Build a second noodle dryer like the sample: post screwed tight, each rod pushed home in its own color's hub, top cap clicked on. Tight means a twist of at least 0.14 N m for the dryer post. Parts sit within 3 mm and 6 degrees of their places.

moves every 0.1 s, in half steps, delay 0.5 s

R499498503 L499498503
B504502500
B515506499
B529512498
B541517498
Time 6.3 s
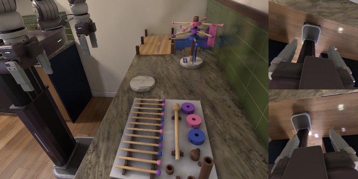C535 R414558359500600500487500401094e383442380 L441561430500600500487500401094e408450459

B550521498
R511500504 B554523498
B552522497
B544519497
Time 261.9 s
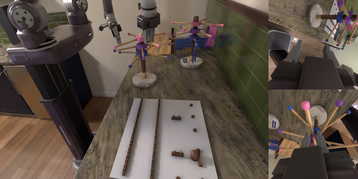C535 R511561440496597523414509450023e457467416 L467579509528565429502426433066e448472546

R506458454500498489500
R511472424497498484500
R517486397497496477500
R518500385493494475500
R521508382488494472500
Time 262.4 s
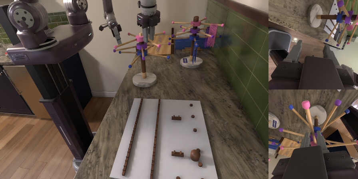C535 R512557439497597523414509450023e455464414 L468579509528565429502426433066e448472546

R522520384480496474500
R520530385472494475519
R517542388465494478500
R515552389461492480500
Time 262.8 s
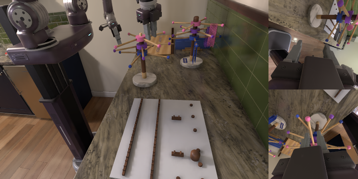C535 R515553422510597522417520448023e451460405 L467579509528565429502426433066e448472546

R516560395468490481500
R516568400475488482500
R515570402478488483500
R515570402478488483500
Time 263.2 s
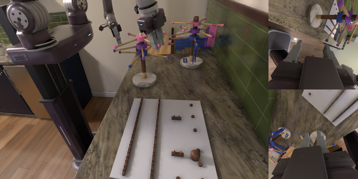C535 R520558398526596508424526440041e450461399 L467579509528565429502426433066e448472546

R514570400478486485500
R514570400477486486500
R513570399475486487500e524572449
R512570397471486488500e522576445
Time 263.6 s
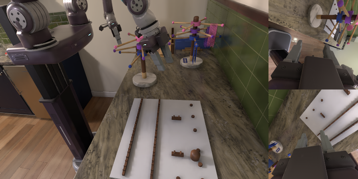C535 R524571376538592491432522429042e455470391 L468579509528565429502426433066e448472546

R510568398471486488500
R511570399472486490500
R513566408477484488500
R512560416483484486500
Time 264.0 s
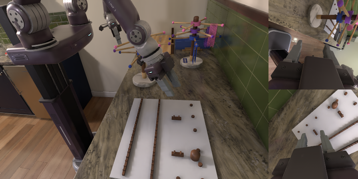C535 R528587356548586482442515420042e461484381 L467579509528565429502426433066e448472546

R507546440490486487500
R503530462493492490500
R501512482
hold
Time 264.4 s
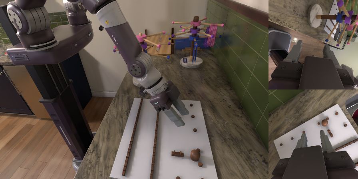C535 R531601335556578472452503412042e463503370 L467579508528565429502426433066e448472546

hold
hold
R499498498500498500500
hold
